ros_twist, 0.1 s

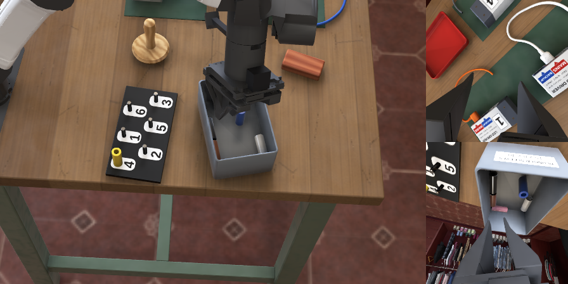R 459 -334 912, 5 -47 -88, 84 50 -22, 22. L 324 302 920, 50 -9 -86, -70 -62 -34, 75. Camera 457 -899 1866, -1 47 -88, 99 12 5

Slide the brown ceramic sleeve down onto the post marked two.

right_twist: {linear: {x: 0.020, y: -0.013, z: 0.000}, angular: {x: -0.05, y: 0.09, z: -0.56}}
right_gripper: {position: 0.022}
left_twist: {linear: {x: 0.000, y: 0.000, z: 0.000}, angular: {x: 0.00, y: 0.00, z: 0.00}}
left_gripper: {position: 0.075}
